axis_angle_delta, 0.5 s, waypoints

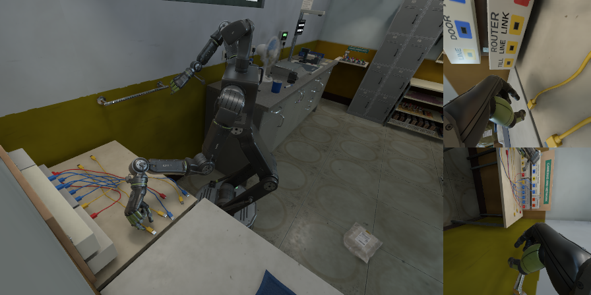R 446 -218 247, 67 -7 -73, 9 100 -1, 13, tips 15 27 125, 15 67 125, 6 44 74, -10 40 66, -22 39 59. L 293 601 46, -63 25 -74, -36 -93 -1, 13, tips 15 -28 124, 15 -67 126, 6 -44 74, -10 -40 66, -21 -39 60. Base. Camera 11 1014 763, 5 -80 -59, -99 -13 9

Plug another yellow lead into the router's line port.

right position: 0.0 0.0 0.0; gripper: 1.3; thumb: 0.0 0.0 0.0; index: 0.0 0.0 0.0; middle: 0.0 0.0 0.0; ring: 0.0 0.0 0.0; little: 0.0 0.0 0.0
left position: -0.5 0.2 -3.6; rotation: -0.31 0.04 -0.95 1.5; gripper: 1.2; thumb: 0.0 0.0 0.0; index: 0.0 0.0 0.0; middle: 0.0 0.0 0.0; ring: 0.0 0.0 0.0; little: 0.1 0.0 0.0
base: 0.0 0.0 0.0
